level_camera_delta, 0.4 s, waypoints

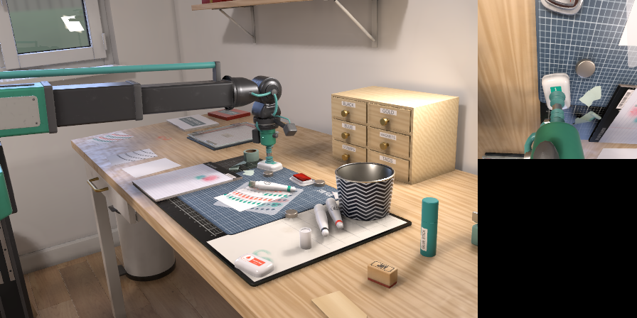R 50 393 1197, 0 100 1, -67 0 -75, 40. Camera 415, -2 30 95, 100 8 0

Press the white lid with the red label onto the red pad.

R497448473500500500500
